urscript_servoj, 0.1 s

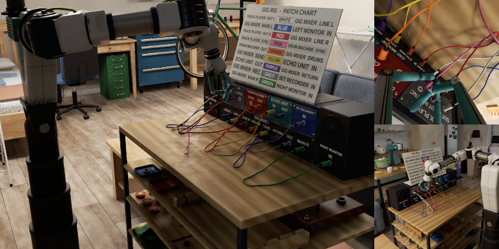R joints 99 24 -111 93 79 -66 -31, 699 -55 111, 29 -1 -96, -22 97 -8, 28, tips 0 -12 176, -38 -22 123, -4 4 172. Torso joints 414. Base. Camera -212 -1421 569, 45 84 -31, 88 -48 -2
servoj([1.7212, 0.4126, -1.9460, 1.6193, 1.3825, -1.1542, -0.5338])
rq_move(214)
set_thumb([0.000, -0.012, 0.176])
set_index([-0.038, -0.022, 0.123])
set_middle([-0.004, 0.004, 0.172])
set_torso([0.414])
set_base([0.000, 0.000, 0.0000])

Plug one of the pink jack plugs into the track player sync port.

servoj([1.7173, 0.4132, -1.9452, 1.6132, 1.3759, -1.1462, -0.5357])
rq_move(220)
set_thumb([0.000, -0.009, 0.175])
set_index([-0.037, -0.021, 0.123])
set_middle([-0.002, 0.001, 0.170])
set_base([0.000, 0.000, 0.0002])
